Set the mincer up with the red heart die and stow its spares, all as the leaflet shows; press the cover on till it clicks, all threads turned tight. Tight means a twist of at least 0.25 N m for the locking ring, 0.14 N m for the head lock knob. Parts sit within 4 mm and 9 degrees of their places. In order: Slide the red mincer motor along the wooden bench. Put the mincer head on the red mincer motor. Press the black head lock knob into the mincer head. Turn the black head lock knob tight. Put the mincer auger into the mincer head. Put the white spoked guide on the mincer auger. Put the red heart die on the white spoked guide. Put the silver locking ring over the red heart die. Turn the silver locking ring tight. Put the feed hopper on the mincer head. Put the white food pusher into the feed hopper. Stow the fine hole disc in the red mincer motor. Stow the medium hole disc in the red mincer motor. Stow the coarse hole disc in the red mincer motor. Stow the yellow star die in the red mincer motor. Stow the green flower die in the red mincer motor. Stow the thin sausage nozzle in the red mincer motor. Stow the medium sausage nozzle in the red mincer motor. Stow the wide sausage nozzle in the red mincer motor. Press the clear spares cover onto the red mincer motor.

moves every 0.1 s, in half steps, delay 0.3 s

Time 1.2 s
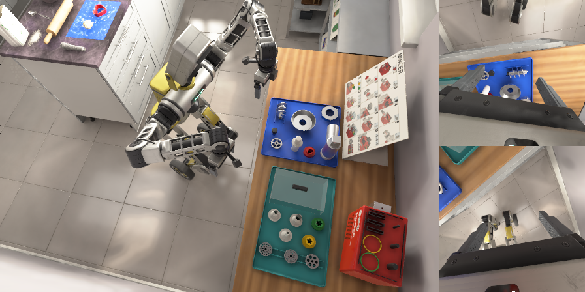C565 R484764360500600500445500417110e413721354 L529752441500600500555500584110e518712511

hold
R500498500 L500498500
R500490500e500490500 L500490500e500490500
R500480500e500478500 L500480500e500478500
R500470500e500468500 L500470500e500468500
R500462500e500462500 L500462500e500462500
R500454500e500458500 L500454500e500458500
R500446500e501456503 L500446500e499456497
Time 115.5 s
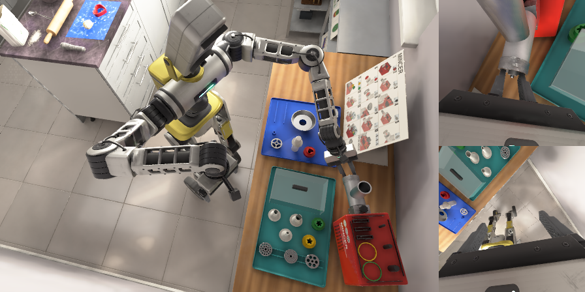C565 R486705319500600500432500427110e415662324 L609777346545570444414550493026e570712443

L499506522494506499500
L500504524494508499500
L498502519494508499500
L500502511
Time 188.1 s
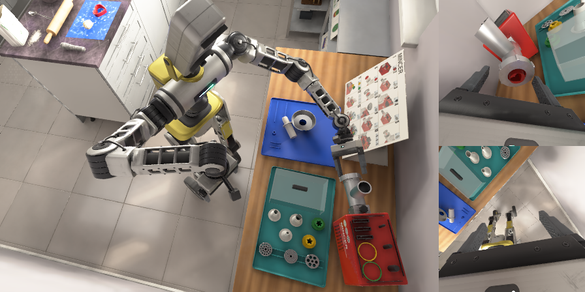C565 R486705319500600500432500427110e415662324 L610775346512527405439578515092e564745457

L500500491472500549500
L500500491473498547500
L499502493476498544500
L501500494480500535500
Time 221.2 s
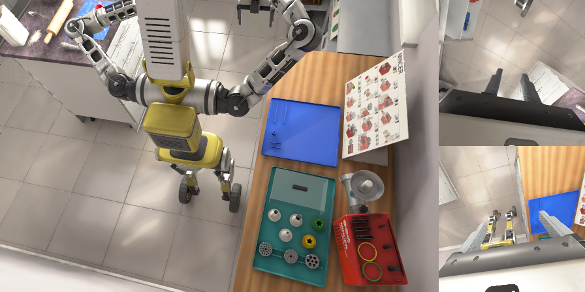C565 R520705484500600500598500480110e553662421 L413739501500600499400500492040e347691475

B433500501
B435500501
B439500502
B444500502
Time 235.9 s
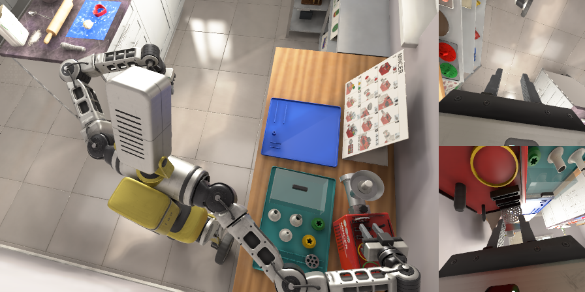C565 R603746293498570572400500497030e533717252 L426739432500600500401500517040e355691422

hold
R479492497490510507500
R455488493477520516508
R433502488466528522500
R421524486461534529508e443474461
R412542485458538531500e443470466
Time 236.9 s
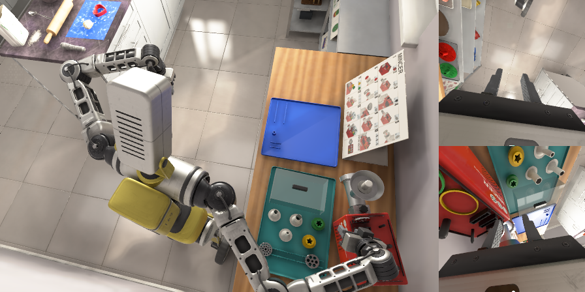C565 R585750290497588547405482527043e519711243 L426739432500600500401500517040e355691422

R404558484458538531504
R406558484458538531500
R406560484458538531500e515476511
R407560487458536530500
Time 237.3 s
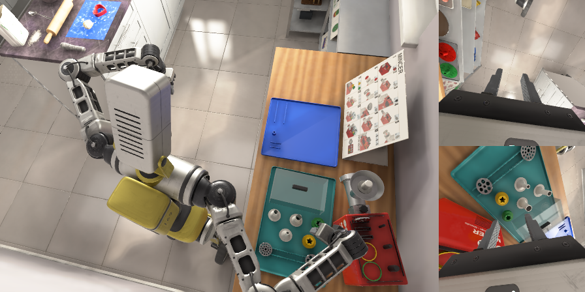C565 R565762287484597519423476559054e512701240 L426739432500600500401500517040e355690423

R409560488461534529500
R414560488464532526500
R422558487468528523500
R442548492477520516500e531512514
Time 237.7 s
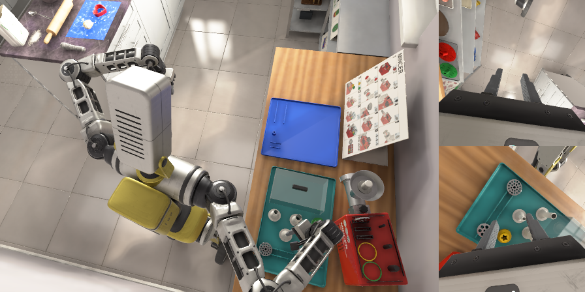C565 R544775283464593495448484584058e514695242 L426739432500600500401500517040e355691422

R463536494487510510500
R483520499494504504500
R494508499
hold
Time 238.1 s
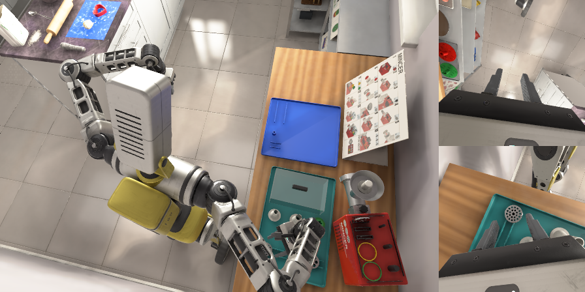C565 R528787281447583484468498595058e523695246 L426739432500600500401500517040e355691422

hold
hold
hold
hold
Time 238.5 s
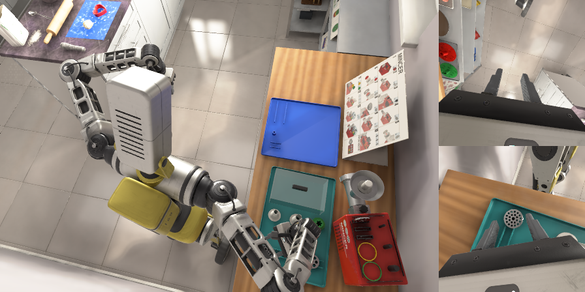C565 R525790281445582482470501595058e524696247 L426739432500600500401500517040e355691422

R494520499
R486538496
R485540495
R486532496
R488524497
R492516499e501510498
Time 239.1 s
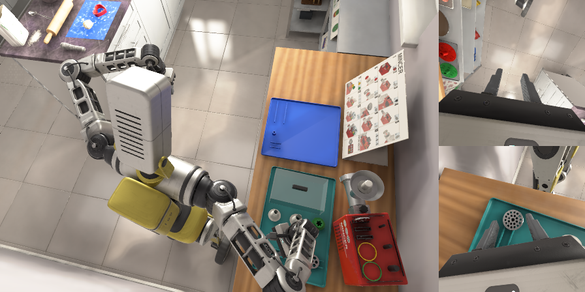C565 R524794280445582482470500595058e526697248 L426739432500600500401500517040e355691422

R496508498e497508497
hold
hold
R502500501500500500460
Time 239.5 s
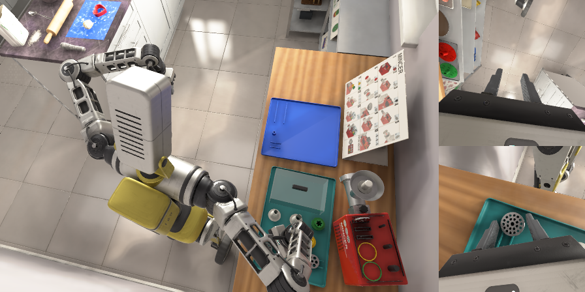C565 R521800280445582482470500595058e528699249 L426739432500600500401500517040e355691422

R500500500500500500460
R500500500500500500460
R500500500500500500490
R500500500500500500490
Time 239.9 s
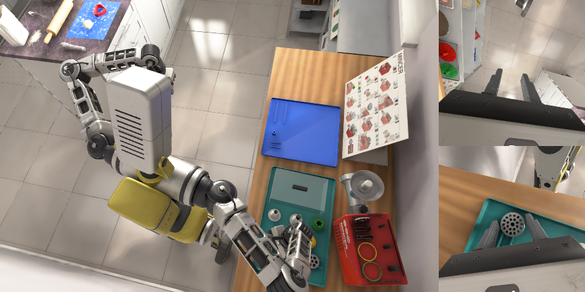C565 R521800279445582482470500595050e528700249 L426739432500600500401500517040e355691422

R500500500500500500490
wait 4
R502474501503500499500
R511448500505496498500
R532432501512488492500
R558428502519478487500e451478478
R575428503525470483500e451486478
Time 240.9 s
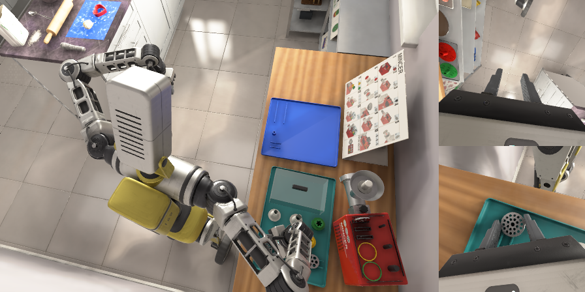C565 R521798280446582483470500595050e527698248 L426739432500600500401500517040e355691422

R583432504530466481500e456494480
R588436504531466479500e465502485
R592438506532464477500e475510487
R593440507533464475500e486516492
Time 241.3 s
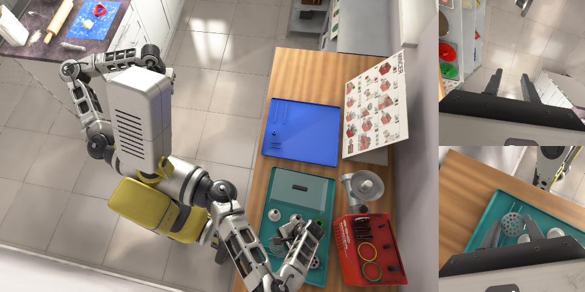C565 R533783280456589487456491589050e516693243 L426739432500600500401500517040e355691422

R593440508533464475500e494522493
R594442509533462475500
R595444512535462476500
R595446512535462476500
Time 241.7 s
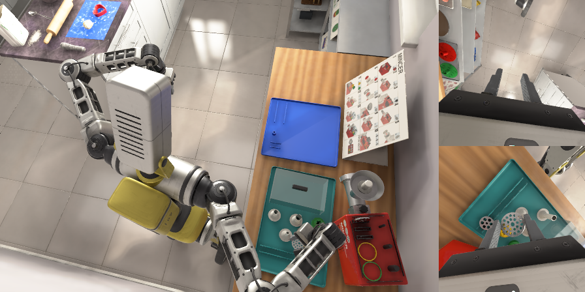C565 R552769281474596500432481570050e511695241 L426739432500600500401500517040e355691422

R596448515536462474500
R598452515536460474500e546536519
R599458518536458472500e556536527
R598470522536460472500e563532535
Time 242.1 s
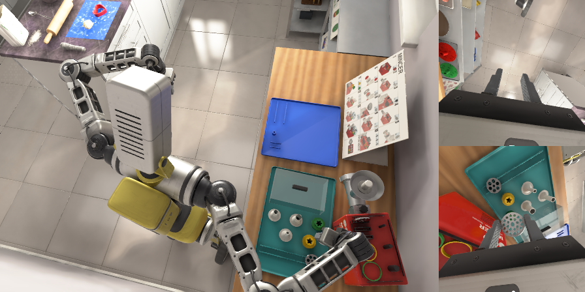C565 R573756283488597520412480543050e514700241 L426739432500600500401500517040e355691422

R592484526533462475500e566530543
R565508522523474482500
R534526517511486490500
R511520509504494495500
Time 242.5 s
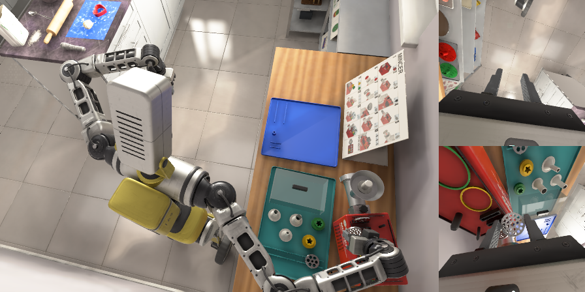C565 R594747287497589544401491510050e526708247 L426739432500600500401500517040e355691422

hold
R500502500
hold
hold
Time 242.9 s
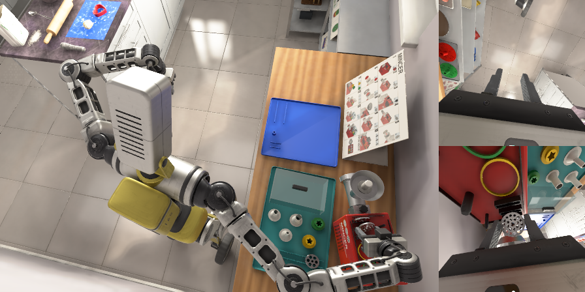C565 R603750291498584554400500496050e533711252 L426739432500600500401500517040e355691422

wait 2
R499500502500502500500
hold
R499500502
R500502504
R499506506
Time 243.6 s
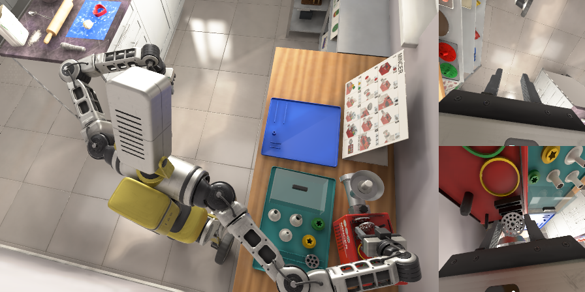C565 R603750291498584554400500497050e533711252 L426739432500600500401500517040e355691422

R499506506
R500504504
R500504504
R500506504
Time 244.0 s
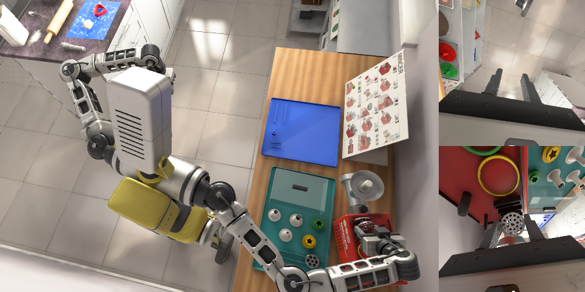C565 R603751292498584554400500497050e533711252 L426739432500600500401500517040e355691422

R501506503
hold
hold
hold
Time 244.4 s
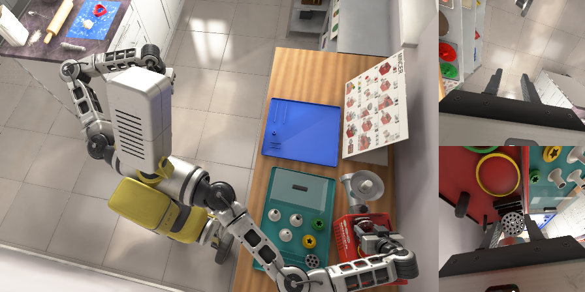C565 R603752293498584554400500497050e533712252 L426739432500600500401500517040e355691422

R501500494
R499500487
R500502485
R501504487498502499500
R501508494
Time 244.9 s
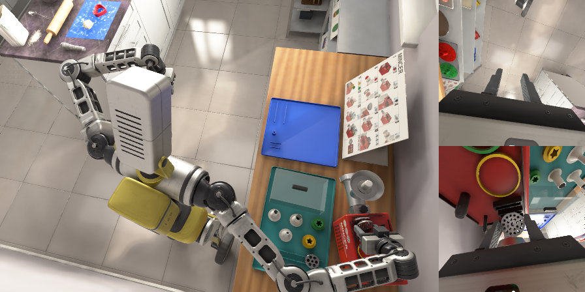C565 R603752293498584554400500496050e533712252 L426739432500600500401500517040e355691422

R499512497
hold
hold
hold
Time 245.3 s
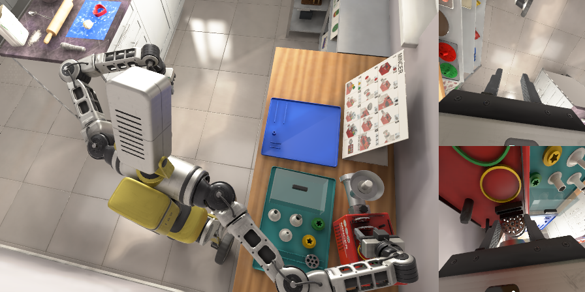C565 R603754290499584554400500497050e533712252 L426739432500600500401500517040e355691422

R501500498500500500510
R501500498500500500508
hold
hold
hold
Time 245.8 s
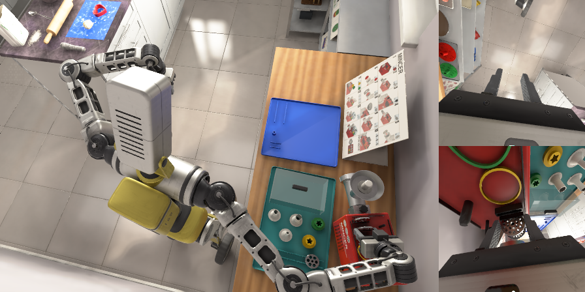C565 R603754290499584554400500497060e533712251 L426739432500600500401500517040e355691422

hold
R500470491
R496442479498500499500
R482442472488504501500
R465458471477508503500
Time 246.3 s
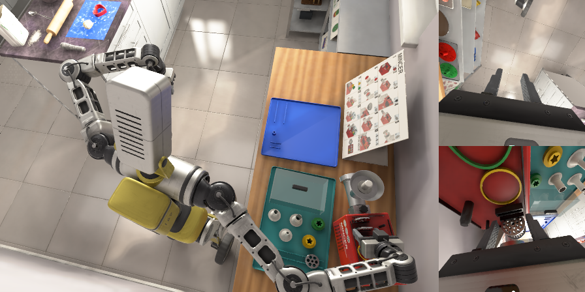C565 R603754290499584554400500497058e533712251 L426739432500600500401500517040e355691422

R453484473468508503500e461480474
R446508474463510503500
R446526474463510503500
R444536473463510505500
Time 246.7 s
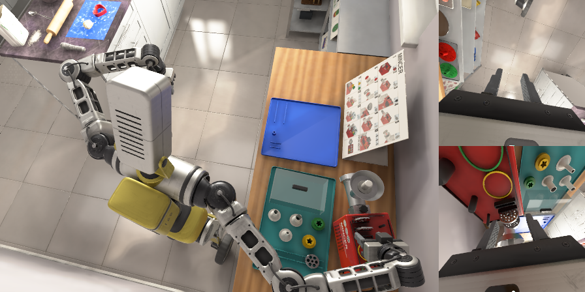C565 R600743285500589546400499500058e529707249 L426739432500600500401500517040e355691422

R445544476463510505500
R445552476463512503500
R443564475463512503500e477484492
R444576473465510504500e485490495
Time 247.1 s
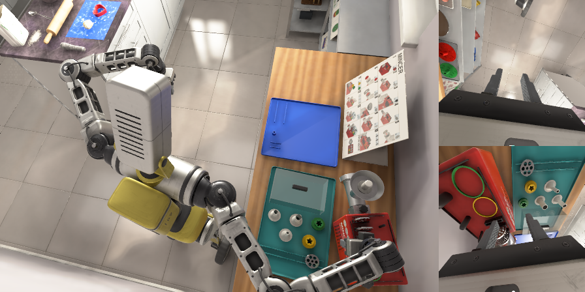C565 R588748279500598520400498508058e520702244 L426739432500600500401500517040e355691422

R450588475468508503500e497490501
R457596479472508503500e507498503
R468600484479506504500e519508506
R477598488486504502500
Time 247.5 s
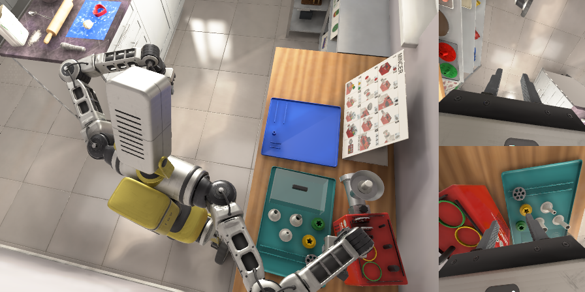C565 R576762274498600493401499517058e515698242 L426739432500600500401500517040e355691422

R488578492493502501500
R494554495
R498528499498500499500
R500510500
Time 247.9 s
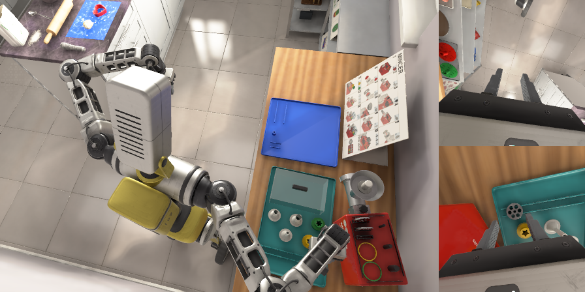C565 R568783270495597476402500522058e519699243 L426739432500600500401500517040e355691422

R500502500500500500500
hold
hold
hold
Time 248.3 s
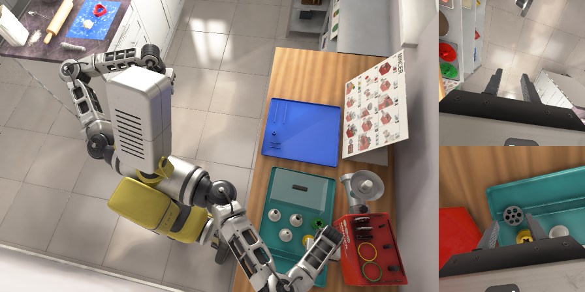C565 R567791269495597474403501522058e522700245 L426739432500600500401500517040e355691422

hold
R497518497
R495536491e507512503
R497540492e504516500
R498534495
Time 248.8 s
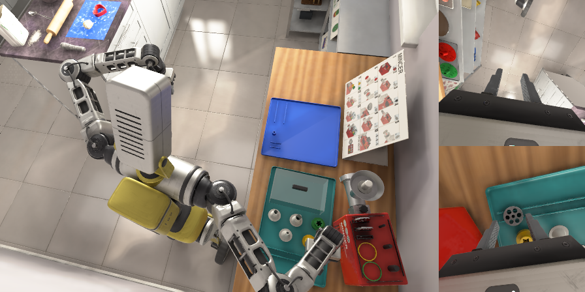C565 R567791269495597475403500522058e522700245 L426739432500600500401500517040e355691422

R500524496
R499518497
hold
hold
